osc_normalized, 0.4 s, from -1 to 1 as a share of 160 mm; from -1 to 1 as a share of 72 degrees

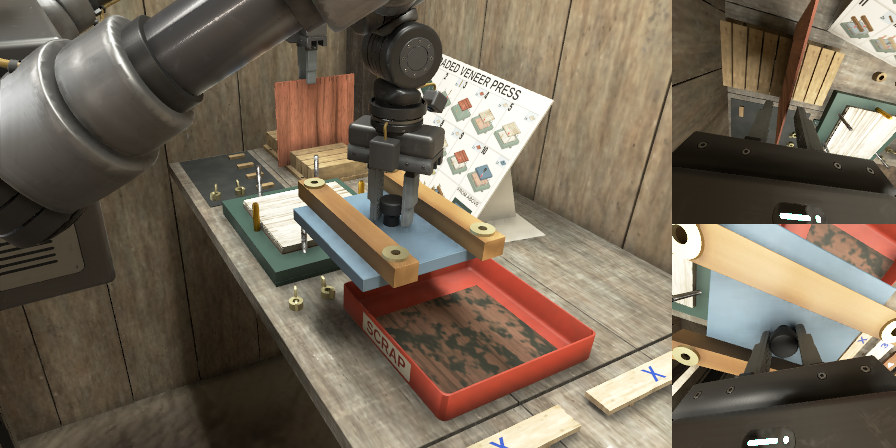R 478 -218 152, 0 0 -100, 55 -84 0, 33. L 653 383 186, -1 0 -100, -4 -100 0, 31. Base. Camera 94 -754 488, 43 77 -47, 87 -49 0

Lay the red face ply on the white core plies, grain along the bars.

[0.000, -0.001, -0.002, 0.000, 0.000, 0.000, 1.00, -0.005, -0.006, -0.133, -0.005, 0.008, 0.006, 0.44, 0.000, 0.000, 0.000]
